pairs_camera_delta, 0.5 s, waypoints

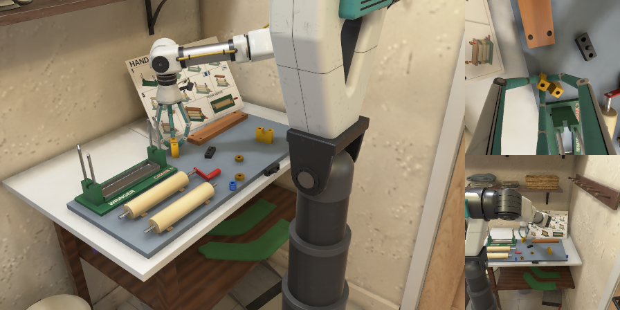R -189 -40 1408, 3 87 49, 19 48 -86, 19, tips 0 -14 198, 15 8 199, -15 8 199. Base. Camera 706, -3 -87 -49

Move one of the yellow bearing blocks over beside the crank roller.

position x=+28 y=+0 z=-37 grip=-15 thumb thumb_x=+0 thumb_y=+9 thumb_z=-3 index index_x=-20 index_y=-8 index_z=-7 middle middle_x=+19 middle_y=-7 middle_z=-7 | base forward=+0 left=+0 turn_left=+0.0
